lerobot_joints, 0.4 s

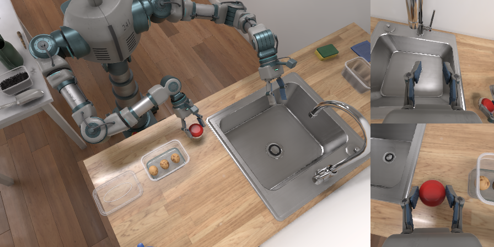R joints 70 2 -80 101 -152 95 77, 494 133 56, 66 14 -74, 19 -98 -1, 61. L joints 54 68 -32 103 63 -64 -149, 604 420 203, 79 -10 -60, 0 -99 16, 50. Torso joints 363. Base. Camera 852 -152 991, -39 25 -89, 52 85 1
{"right_j1.pos": 70.4, "right_j2.pos": 1.6, "right_j3.pos": -79.8, "right_j4.pos": 100.7, "right_j5.pos": -152.0, "right_j6.pos": 94.8, "right_j7.pos": 77.4, "right_grip.pos": 64, "left_j1.pos": 53.6, "left_j2.pos": 67.6, "left_j3.pos": -31.8, "left_j4.pos": 103.4, "left_j5.pos": 63.5, "left_j6.pos": -63.8, "left_j7.pos": -148.7, "left_grip.pos": 52, "t1.pos": 363.5, "forward.pos": 0.0, "left.pos": 0.0, "turn_left.pos": 0.0}

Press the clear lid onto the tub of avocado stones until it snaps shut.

{"right_j1.pos": 74.5, "right_j2.pos": -4.9, "right_j3.pos": -85.3, "right_j4.pos": 91.7, "right_j5.pos": -147.8, "right_j6.pos": 101.8, "right_j7.pos": 94.9, "right_grip.pos": 47, "left_j1.pos": 54.1, "left_j2.pos": 67.2, "left_j3.pos": -31.9, "left_j4.pos": 102.9, "left_j5.pos": 63.6, "left_j6.pos": -64.1, "left_j7.pos": -149.1, "left_grip.pos": 52, "t1.pos": 361.1, "forward.pos": 0.0, "left.pos": -0.1, "turn_left.pos": 0.0}
